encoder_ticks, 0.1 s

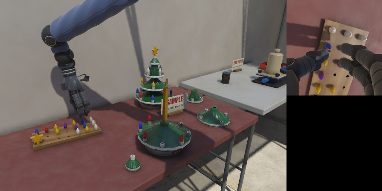R joints 83 32 -122 42 -71 25 -44, 885 -542 824, -20 2 -98, -82 54 18, 19, tips 0 -21 176, 15 20 178, -15 20 178. Torso joints 839. Base. Camera 337 239 1268, 28 -89 -37, -95 -30 0
2989,2414,659,2524,1237,2332,1545,19,0,-21,176,15,20,178,-15,20,178,839,0,0,2048

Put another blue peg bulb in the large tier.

2978,2400,654,2495,1246,2337,1537,18,0,-21,177,15,20,178,-15,20,178,839,0,0,2048
